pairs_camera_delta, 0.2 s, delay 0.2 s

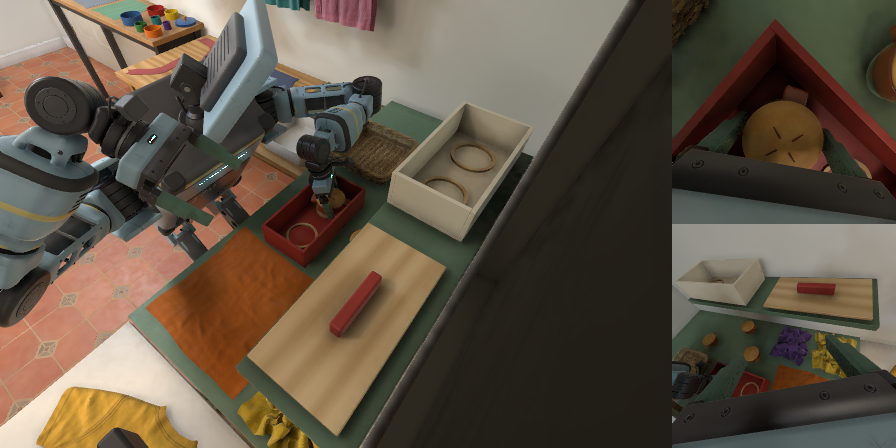R -179 -55 515, 80 47 37, -16 77 -62, 110. L -9 -69 1061, 25 64 73, -13 76 -63, 99. Base. Camera 817, 1 -63 -78

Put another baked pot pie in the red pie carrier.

R: position x=+0 y=+0 z=+0 | L: position x=+0 y=-16 z=-20 | base forward=+0 left=+0 turn_left=+0.0
